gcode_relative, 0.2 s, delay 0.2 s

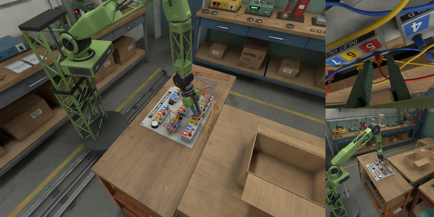R 860 -220 89, 46 -27 -85, 53 85 2, 26. Base. Camera 768 -945 883, -12 67 -73, 99 17 0

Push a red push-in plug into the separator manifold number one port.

G91 G1 X3.0 Y47.0 Z24.8 A6.1 B4.7 C2.2 S26.1
